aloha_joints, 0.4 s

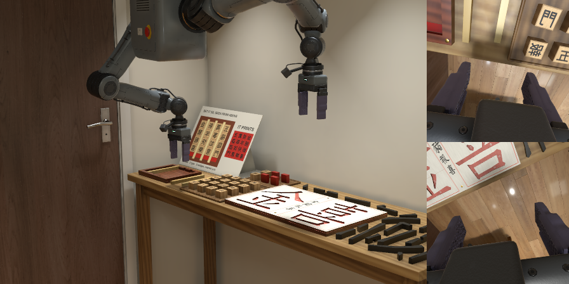R joints -32 107 16 130 -68 0 137, 325 -399 382, 0 0 -100, 0 -100 0, 94. L joints -46 -7 20 124 -40 -75 35, 140 290 128, 0 0 -100, 25 -97 0, 70. Torso joints 718. Base. Camera -797 -2146 692, 40 90 -19, 91 -41 -2
[-0.800, -0.119, 0.347, 2.156, -0.703, -1.307, 0.613, 0.75, -0.563, 1.863, 0.283, 2.266, -1.186, 0.004, 2.389, 1.00, 0.718, 0.000, 0.000, 0.000]

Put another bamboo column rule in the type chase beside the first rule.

[-0.683, -0.078, 0.337, 2.043, -0.677, -1.322, 0.604, 0.32, -0.563, 1.864, 0.284, 2.266, -1.185, 0.004, 2.390, 1.00, 0.718, 0.000, 0.000, 0.000]
